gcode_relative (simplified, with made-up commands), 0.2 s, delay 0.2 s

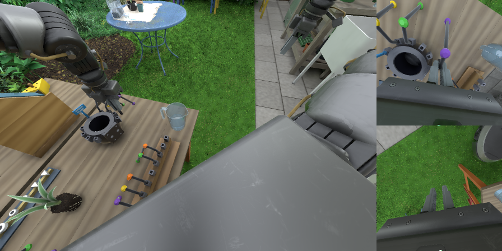R 395 -705 262, 12 7 -99, -54 84 0, 16. L 558 42 153, -1 -3 -100, -60 -80 3, 7. Base. Camera 110 -36 553, 46 -28 -84, -51 -86 0

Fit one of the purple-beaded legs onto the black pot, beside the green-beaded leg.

T2 G91 G1 X12.9 Y8.7 Z-1.7 A0.8 B-0.2 C-8.2 S0.0
